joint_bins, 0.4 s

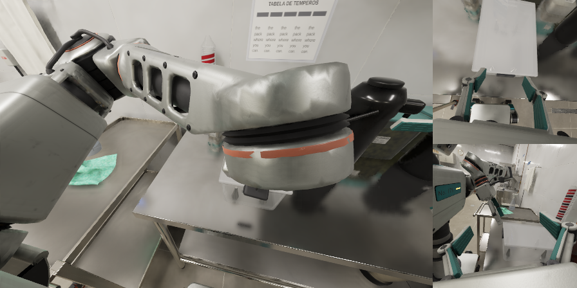R joints 26 35 28 123 -88 112 -83, 385 -272 317, 7 100 -7, 94 -4 35, 144. L joints 114 5 -79 127 -143 127 69, 390 -28 210, 54 -7 -84, -11 -99 2, 86. Torso joints 250. Camera 149 17 487, 77 16 -62, 20 -98 0

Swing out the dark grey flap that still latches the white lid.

128 128 128 128 128 128 128 255 123 116 122 118 129 131 140 153 128
